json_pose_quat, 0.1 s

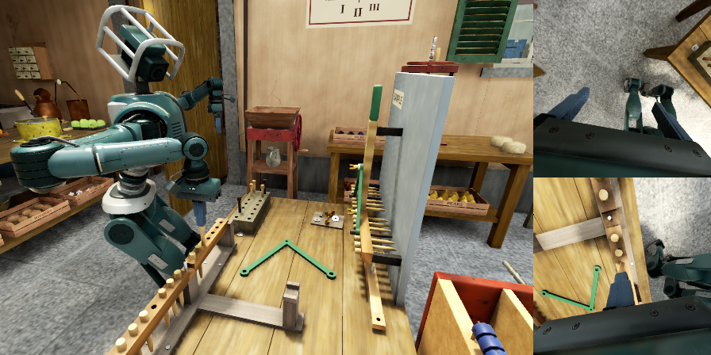R 197 -444 187, 0 0 -100, -88 47 0, 0. L 298 280 294, 0 0 -100, 0 -100 0, 110. Base. Camera 223 -1120 571, 21 91 -37, 97 -23 -1
{"right": {"position": [0.197, -0.444, 0.187], "rotation": [0.001, -0.513, 0.858, 0.001], "gripper": 0.000}, "left": {"position": [0.298, 0.280, 0.294], "rotation": [0.000, 1.000, 0.001, -0.002], "gripper": 0.110}, "base": [0.000, 0.000, 0.000]}

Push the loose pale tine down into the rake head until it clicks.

{"right": {"position": [0.197, -0.444, 0.158]}}
